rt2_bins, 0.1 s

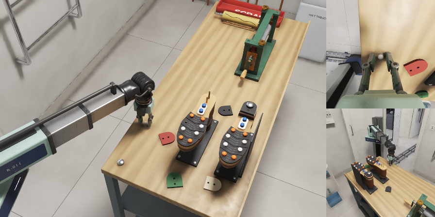R 522 536 21, 0 1 -100, 99 -14 0, 29. Base. Camera 740 -410 1210, -10 65 -75, 99 13 -1

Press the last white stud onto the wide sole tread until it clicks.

0 128 128 128 128 128 128 179 128 128 128
